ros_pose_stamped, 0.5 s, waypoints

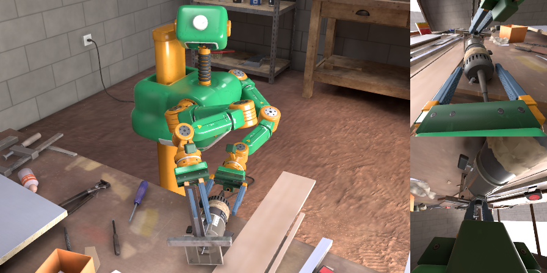R 345 -474 104, 62 -56 -55, 73 67 14, 17. L 308 -338 36, 23 -96 -17, -97 -24 4, 80. Camera 780 -1140 772, -47 74 -49, 84 54 -1
right_pose: {position: {x: 0.3450, y: -0.4736, z: 0.1043}, orientation: {x: 0.385, y: 0.791, z: -0.133, w: 0.456}}
right_gripper: {position: 0.0167}
left_pose: {position: {x: 0.3077, y: -0.3382, z: 0.0364}, orientation: {x: 0.609, y: -0.462, z: 0.499, w: 0.408}}
left_gripper: {position: 0.0800}

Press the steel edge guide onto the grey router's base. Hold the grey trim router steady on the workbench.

right_pose: {position: {x: 0.3450, y: -0.4741, z: 0.1047}, orientation: {x: 0.386, y: 0.790, z: -0.132, w: 0.457}}
right_gripper: {position: 0.0467}
left_pose: {position: {x: 0.3070, y: -0.3374, z: 0.0364}, orientation: {x: 0.609, y: -0.462, z: 0.499, w: 0.408}}
